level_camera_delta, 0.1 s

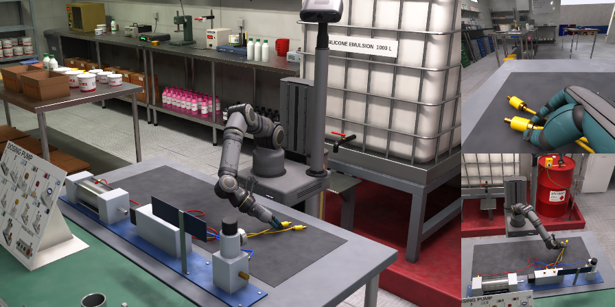R 146 799 1493, 62 71 34, 45 4 -89, 3, tips 13 28 104, 13 50 105, 6 37 57. Base. Camera 1696, -1 34 94, 100 2 0

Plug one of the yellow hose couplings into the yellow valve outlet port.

R479470504501512504497t501508497i502492497m500500497 B500500500
